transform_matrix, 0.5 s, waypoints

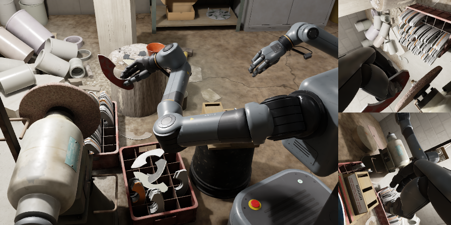R 481 -89 593, 33 31 -89, -20 95 26, 31, tips 16 23 123, 26 71 125, 6 71 124, -13 40 66. L 659 405 586, 6 90 -44, -92 21 32, 0, tips 17 -36 123, 24 -52 124, 6 -50 124, -12 -44 118. Base. Camera -305 760 1302, 66 -38 -65, -48 -88 2
right matrix: -0.923 -0.199 0.329 0.481 -0.093 0.946 0.311 -0.089 -0.373 0.257 -0.892 0.593; gripper: 0.031; thumb: 0.016 0.023 0.123; index: 0.026 0.071 0.125; middle: 0.006 0.071 0.124; ring: -0.013 0.040 0.066
left matrix: -0.381 -0.923 0.055 0.659 -0.390 0.215 0.895 0.405 -0.838 0.319 -0.442 0.586; gripper: 0.000; thumb: 0.017 -0.036 0.123; index: 0.024 -0.052 0.124; middle: 0.006 -0.050 0.124; ring: -0.012 -0.044 0.118
base: 0.000 0.000 0.000

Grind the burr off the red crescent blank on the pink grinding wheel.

right matrix: -0.640 -0.666 0.383 0.484 -0.346 0.695 0.631 -0.030 -0.686 0.271 -0.675 0.640; middle: 0.006 0.070 0.124; ring: -0.013 0.040 0.067
left matrix: -0.360 -0.929 -0.086 0.631 -0.809 0.265 0.525 0.365 -0.465 0.259 -0.847 0.622; thumb: 0.021 -0.066 0.109; index: 0.023 -0.037 0.116; middle: 0.006 -0.034 0.113
